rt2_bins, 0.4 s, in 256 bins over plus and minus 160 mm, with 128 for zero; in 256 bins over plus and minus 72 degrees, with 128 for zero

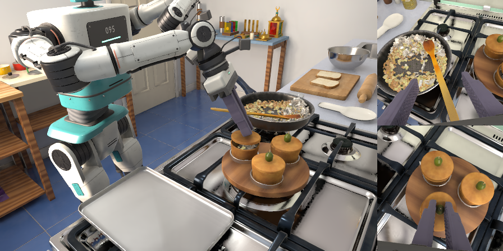R 678 -164 151, 47 6 -88, 12 -99 0, 16. L 585 7 209, 68 19 -71, 27 -96 0, 80. Base. Camera 811 -785 493, -38 80 -47, 91 42 -3

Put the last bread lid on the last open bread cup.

0 127 128 121 128 128 128 225 128 128 128 128 128 128 96 128 128 128
